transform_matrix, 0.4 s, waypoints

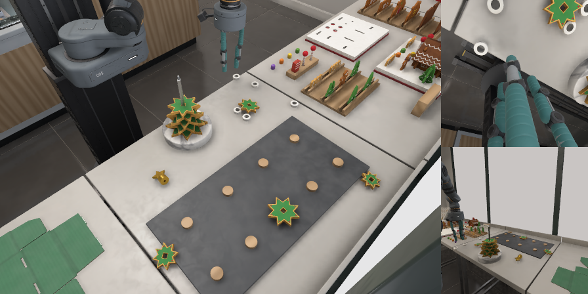R 407 333 100, 3 -9 -100, 97 -23 4, 40. Base. Camera 1048 -294 725, -48 42 -77, 69 72 -3
matrix: 0.231 0.973 0.026 0.407 0.970 -0.228 -0.086 0.333 -0.077 0.045 -0.996 0.100; gripper: 0.040
base: 0.000 0.000 0.000

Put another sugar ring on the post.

matrix: 0.254 0.967 0.000 0.393 0.967 -0.254 -0.002 0.389 -0.002 0.000 -1.000 0.054
